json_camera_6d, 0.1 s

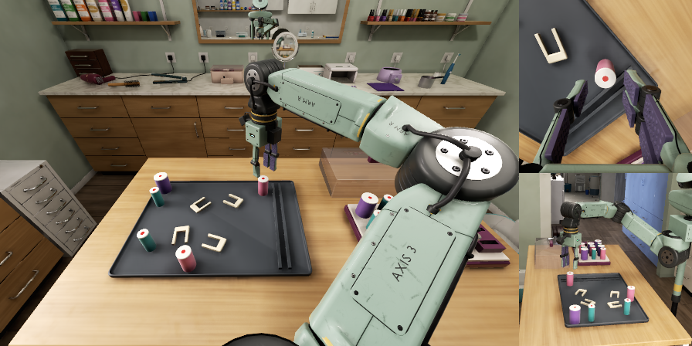R 12 -18 599, 0 78 63, 70 -45 56, 44. Base. Camera 472, 0 -78 -63
{"arm": {"position": [0.012, -0.018, 0.599], "rotation": [-0.719, -0.435, 0.543, 0.695, -0.451, 0.559], "gripper": 0.044}, "base": [0.000, 0.000, 0.000]}

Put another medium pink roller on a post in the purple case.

{"arm": {"position": [0.012, -0.004, 0.610], "rotation": [-0.719, -0.435, 0.542, 0.695, -0.451, 0.559], "gripper": 0.044}, "base": [0.000, 0.000, 0.000]}
